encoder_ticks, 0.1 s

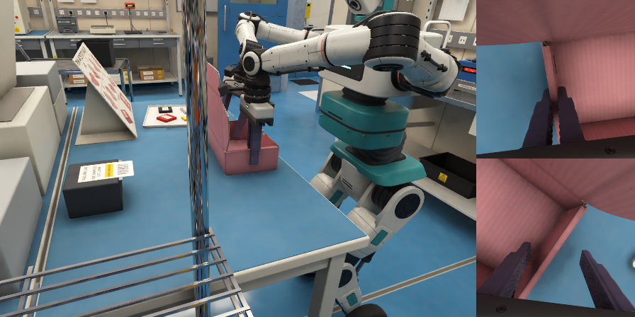R joints 105 33 -105 113 -96 80 -127, 460 -128 43, 24 -6 -97, 43 -89 16, 75. L joints 110 27 -113 98 -74 74 -116, 460 112 42, 0 0 -100, -1 -100 0, 9. Torso joints 309. Base. Camera 746 837 431, -28 -85 -45, -95 30 3
3238,2427,856,3332,956,2957,601,75,3303,2361,760,3165,1211,2895,729,9,309,0,0,2048

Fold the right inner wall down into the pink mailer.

3294,2388,812,3435,825,2968,535,75,3298,2361,755,3167,1206,2890,728,6,307,0,0,2048
